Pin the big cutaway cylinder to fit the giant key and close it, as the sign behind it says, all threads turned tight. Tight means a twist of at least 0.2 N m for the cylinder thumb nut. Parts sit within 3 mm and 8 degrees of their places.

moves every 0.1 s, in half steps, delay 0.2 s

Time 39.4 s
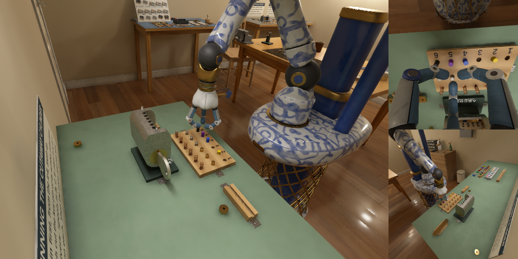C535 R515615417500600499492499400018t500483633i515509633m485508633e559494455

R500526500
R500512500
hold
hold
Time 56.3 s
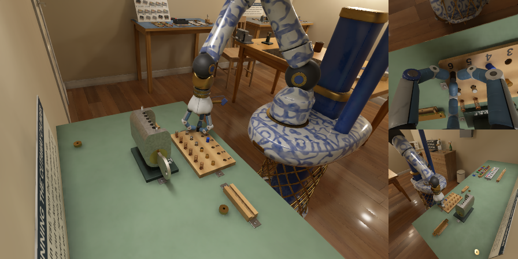C535 R512624426500600500473500404015t500484633i513508633m486508633e553499458

Rt500505500i495498500m505497500
Rt500501499i497499498m503498498
Rt500503496i494496494m506496494
Rt500506494i490494491m510494491
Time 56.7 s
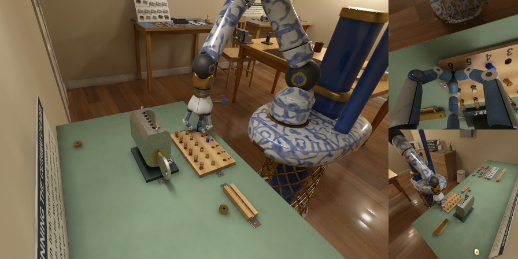C535 R511624426500600500473500404007t500489634i510506634m489507634e553499458

R500498500t500508494m511494491
R500482500m510495493
R498466500t500507496
R493448493
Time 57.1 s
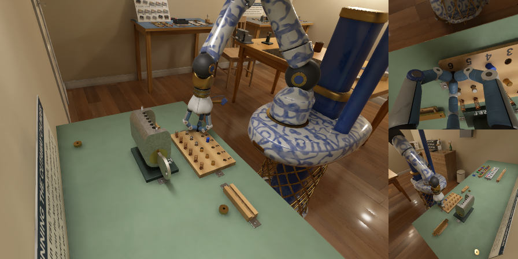C535 R511623426500600500473500404006t500489632i509505632m490506632e553499458

R485436485
R470432468
R454432452
R444432442
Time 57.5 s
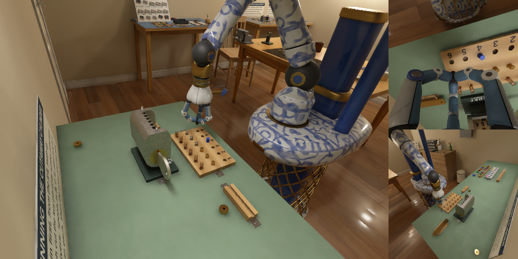C535 R509612424500600500473500404006t500489632i509505632m490506632e559495457

R441432439
R441432437
R441430437e463518482
R439430437
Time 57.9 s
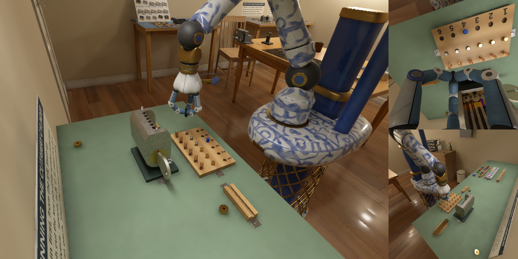C535 R498597412500600500473500404006t500489632i509505632m490506632e557495453

R437436439498502500500
R428452439
R421470444
R428490453
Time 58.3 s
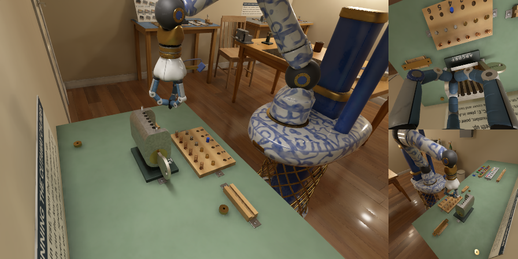C535 R485583399501600499472500404006t500489632i509505632m490506632e549499448

R440504464
R463514479
R482520490
hold
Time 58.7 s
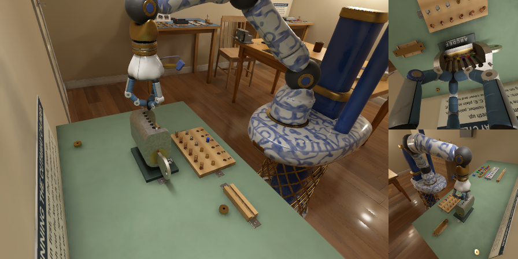C535 R471581391501600499472500404006t500489632i509505632m490506632e536509440

hold
R500500500
hold
hold
